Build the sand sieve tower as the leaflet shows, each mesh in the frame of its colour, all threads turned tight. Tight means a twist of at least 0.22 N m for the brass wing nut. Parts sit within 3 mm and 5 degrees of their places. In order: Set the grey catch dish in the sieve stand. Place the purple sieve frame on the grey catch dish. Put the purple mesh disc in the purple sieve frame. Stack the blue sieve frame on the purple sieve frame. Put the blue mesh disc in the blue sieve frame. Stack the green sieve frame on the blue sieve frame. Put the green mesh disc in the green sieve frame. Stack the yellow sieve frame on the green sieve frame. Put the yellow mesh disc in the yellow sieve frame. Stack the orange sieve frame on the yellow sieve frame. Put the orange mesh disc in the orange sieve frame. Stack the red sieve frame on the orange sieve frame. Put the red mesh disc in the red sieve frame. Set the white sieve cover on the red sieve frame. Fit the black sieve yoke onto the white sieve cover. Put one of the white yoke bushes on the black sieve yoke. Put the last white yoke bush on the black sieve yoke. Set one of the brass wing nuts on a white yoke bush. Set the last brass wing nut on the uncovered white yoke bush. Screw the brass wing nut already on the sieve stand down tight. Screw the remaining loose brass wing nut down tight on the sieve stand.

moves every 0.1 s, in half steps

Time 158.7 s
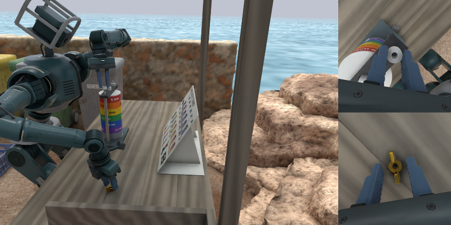C521 R448650442514597521583500444034e371573415 L428578526511597477411499454021e434532613

R500512500 L500512500
R500504500
hold
R500500500500500500466 L500500500
hold
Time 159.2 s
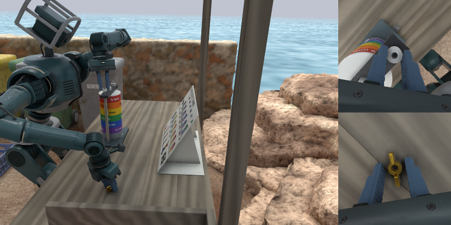C521 R448651442514597521583500444026e371573415 L428580526511597477411499454021e434532613

hold
hold
hold
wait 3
L500514500
L500526500
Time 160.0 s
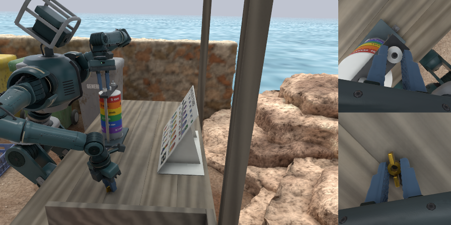C521 R448651442514597521583500444018e371573415 L428581526512597477411500454021e434532613

L499526502
L499516502500500500514
hold
L500502500
hold
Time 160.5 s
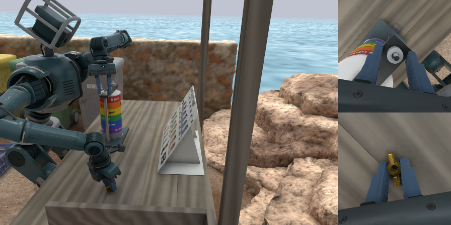C521 R448651442514597521583500444018e371573415 L428584526512597477411500454035e435534613

hold
hold
R500486500 L500486500
R500466500 L503468502500498500500
R500432507 L515444509498490499500
R500408519 L532430521495480497500
